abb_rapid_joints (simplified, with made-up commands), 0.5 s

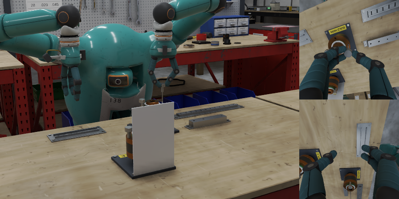R joints 119 92 -73 113 -69 98 50, 436 -302 1026, 1 -1 -100, -100 0 -1, 61, tips 0 -40 146, 12 38 147, -12 38 147. L joints 144 48 -97 98 -57 80 143, 445 14 1025, -2 -1 -100, 35 94 -2, 12, tips 0 15 145, 12 -14 146, -12 -14 146. Torso joints 405. Base. Camera 1627 -632 1320, -86 43 -26, 45 89 -2
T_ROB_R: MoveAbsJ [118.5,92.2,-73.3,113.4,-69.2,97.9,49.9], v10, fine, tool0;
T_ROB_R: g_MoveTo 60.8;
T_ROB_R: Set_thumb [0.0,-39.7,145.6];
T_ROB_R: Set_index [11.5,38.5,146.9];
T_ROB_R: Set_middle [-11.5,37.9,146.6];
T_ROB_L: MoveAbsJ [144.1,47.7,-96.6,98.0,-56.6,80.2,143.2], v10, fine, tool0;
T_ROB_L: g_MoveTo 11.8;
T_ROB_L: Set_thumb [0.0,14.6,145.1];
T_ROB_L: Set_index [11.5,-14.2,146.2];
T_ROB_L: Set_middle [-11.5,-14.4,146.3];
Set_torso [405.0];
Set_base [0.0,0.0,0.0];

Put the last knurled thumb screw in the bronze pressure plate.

T_ROB_R: g_MoveTo 61.5;
T_ROB_R: Set_thumb [0.0,-40.2,145.6];
T_ROB_R: Set_index [11.5,38.8,146.9];
T_ROB_R: Set_middle [-11.5,39.1,146.6];
T_ROB_L: MoveAbsJ [143.3,47.6,-97.1,98.9,-57.5,78.9,143.8], v30, fine, tool0;
T_ROB_L: g_MoveTo 0.0;
T_ROB_L: Set_thumb [0.0,5.8,141.9];
T_ROB_L: Set_index [11.5,-6.2,143.3];
T_ROB_L: Set_middle [-11.5,-7.8,144.1];
